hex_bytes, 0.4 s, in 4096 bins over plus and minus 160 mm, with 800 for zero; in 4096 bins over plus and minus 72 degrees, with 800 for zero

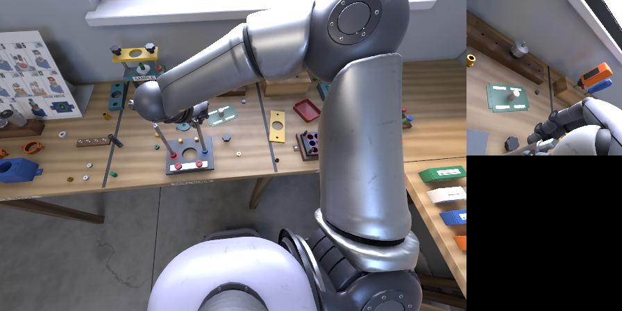R -102 424 323, 0 100 0, 48 0 88, 5, tips 15 29 105, 20 47 105, 6 45 103, -8 36 47. Base. Head -6 63. Camera 616, 0 89 46, 100 0 0

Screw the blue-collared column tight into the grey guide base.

8157CF81180880B92AFFF7D18107F67FF7CF7EB800829822800800800800800800800800
